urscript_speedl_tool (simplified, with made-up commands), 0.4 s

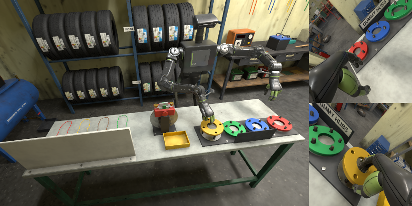R 333 729 711, 5 100 -5, 37 -6 -93, 37, tips 15 21 124, 24 74 126, 7 72 125, -10 43 56, -22 42 51. L 848 688 909, -1 100 0, 12 0 99, 60, tips 15 -9 124, 24 -84 126, 6 -84 125, -10 -40 66, -21 -39 60. Base. Camera 820, -3 62 79, 100 5 0

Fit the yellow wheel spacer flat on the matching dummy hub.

right: speedl(in_tool([-0.001, 0.002, 0.031, -0.02, -0.14, -0.01]), a=5)
right: rq_move(197)
right: set_thumb([0.000, 0.000, 0.000])
right: set_index([0.000, 0.000, 0.000])
right: set_middle([0.000, 0.000, 0.000])
right: set_ring([0.000, 0.000, 0.000])
right: set_little([0.000, 0.000, 0.000])
left: speedl(in_tool([0.000, 0.000, 0.000, 0.00, 0.00, 0.00]), a=5)
left: rq_move(94)
left: set_thumb([0.000, 0.000, 0.000])
left: set_index([0.000, 0.000, 0.000])
left: set_middle([0.000, 0.000, 0.000])
left: set_ring([0.000, 0.000, 0.000])
left: set_little([0.000, 0.000, 0.000])
set_base([0.000, 0.000, 0.000])
